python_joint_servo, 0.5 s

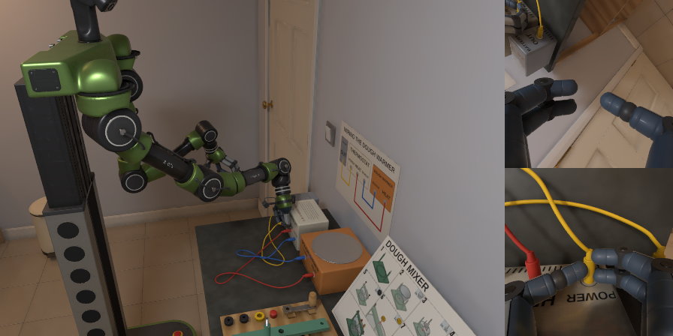R joints -28 39 48 -31 -99 -69, 621 19 893, 0 11 -99, -10 99 11, 3, tips 0 -10 126, 12 11 130, -12 10 130. L joints 11 -9 130 -14 -106 -63, 472 273 1006, 59 -26 -76, -41 72 -56, 23, tips 0 20 129, 12 -20 131, -12 -20 130. Torso joints 710. Base. Camera 238 -1242 1808, 18 87 -45, 98 -21 -1
right.servo_j([-0.489, 0.677, 0.830, -0.547, -1.720, -1.202])
right.gripper.move(0.003)
right.move_thumb(0.000, -0.010, 0.126)
right.move_index(0.012, 0.011, 0.130)
right.move_middle(-0.012, 0.010, 0.130)
left.servo_j([0.198, -0.160, 2.263, -0.236, -1.845, -1.104])
left.gripper.move(0.023)
left.move_thumb(0.000, 0.020, 0.129)
left.move_index(0.012, -0.020, 0.131)
left.move_middle(-0.012, -0.020, 0.130)
torso.move(0.710)
base.move(0.000, 0.000, 0.000)

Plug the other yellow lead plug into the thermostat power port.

right.servo_j([-0.488, 0.678, 0.825, -0.543, -1.721, -1.204])
right.gripper.move(0.040)
right.move_thumb(0.000, -0.032, 0.130)
right.move_index(0.012, 0.028, 0.130)
right.move_middle(-0.012, 0.030, 0.130)
left.servo_j([0.199, -0.162, 2.266, -0.236, -1.846, -1.104])
left.move_thumb(0.000, 0.021, 0.129)
left.move_index(0.012, -0.020, 0.130)
